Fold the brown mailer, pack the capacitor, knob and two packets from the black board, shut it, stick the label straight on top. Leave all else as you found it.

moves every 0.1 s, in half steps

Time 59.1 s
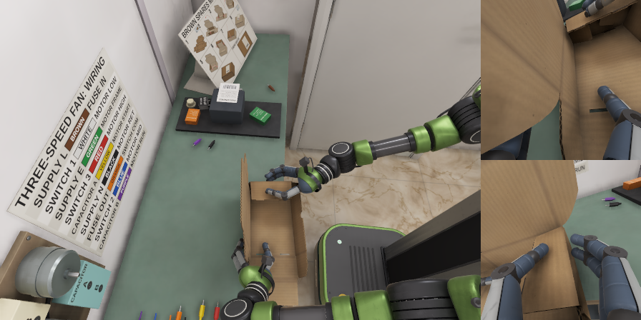C559 R514695343404526502508521597032t500473645i512522647m488523647e646647362 L494701298478540589587549499052t500565644i512495643m488497643e566632251

R489556505548502450500t500513496i500490497m500490497 L506532501t500520494i500509500
R490506501498500500500t500520493i500484494m500483494 L490506501500500498500t500525490i500512497
R493510505489500509500t500520493i500484494m500481493 L490508501t500526490i500515494
Ri500490496 Lt500526489i500513492
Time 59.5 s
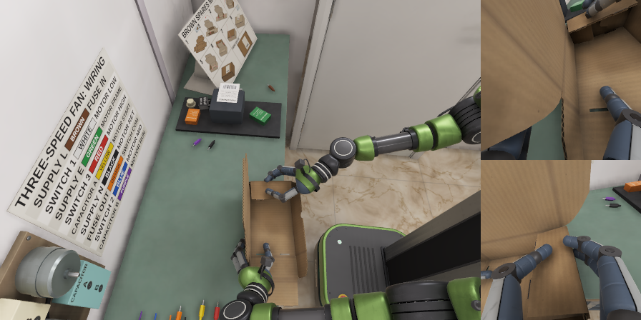C559 R513694342407537504508510599020t500479642i512509642m488525646e646647362 L493701298478539589588547501056t500571643i512499645m488497643e565631251

R497510508i500495499
Rt500515495m500480494
Rt500513496i500498500m500481495
R506506501493500507500t500507499i500504502m500487497 L512520497
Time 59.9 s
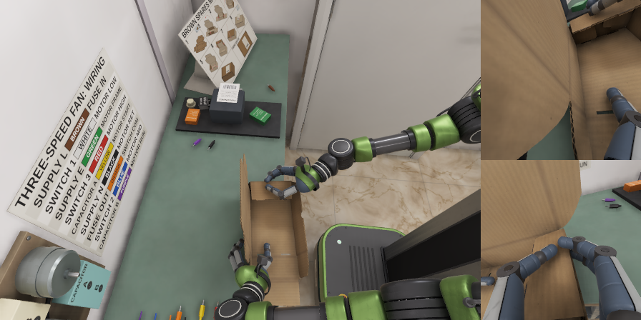C559 R513694343405532503508514599007t500487640i512504641m488519645e647647362 L492700299479540589588547500059t500578641i512505640m488497643e565631251

R515504504480498517500t500494503i500514504m500499500 L510528497
R519502508469498524500t500485505i500522506m500507501 L508534497
R521500507461498529500t500483504i500520504m500509501 L508540497t500487503i500486505
R517500508460498531500t500484503m500509501 L508540497t500482504
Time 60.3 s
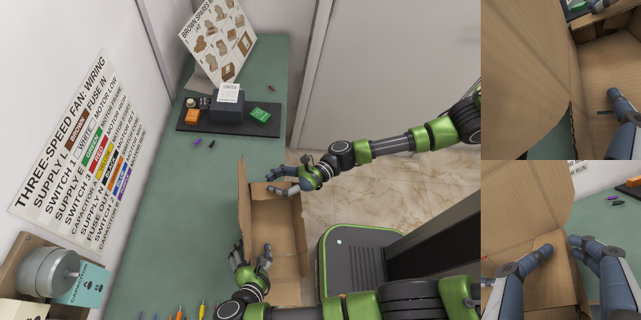C559 R515694343403523498505529595029t500477645i512522646m488524646e646647362 L492701298480539590590544500059t500577641i512503641m488497643e562629250

R509502511458498533500t500488502m500505501 Lt500480504i500486505
R501506512458498533500m500501500 Lt500481504i500489503
R498508514458500531500 Lt500487504i500497501
R496510513458500531500t500503499i500498500m500498499 Lt500495504i500506498
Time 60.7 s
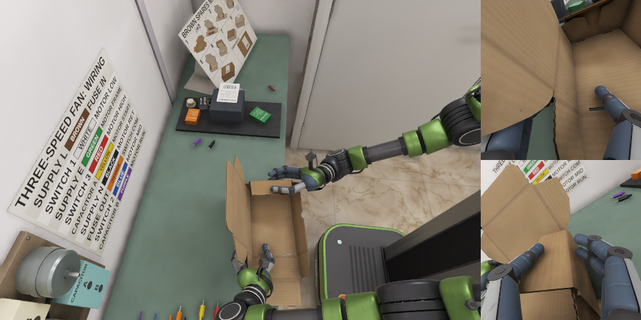C559 R517694344400504493496551586045t500466646i512527646m488528647e639648361 L494703298481540590590543500048t500558645i512487646m488497643e561628250

R498510512459500529500t500510498i500495499m500494499 L495522505
R499508508471500524500t500516496i500491498m500490498
R499504506484500514500t500516496i500490498m500489498
R498502502t500507498i500495499m500494499
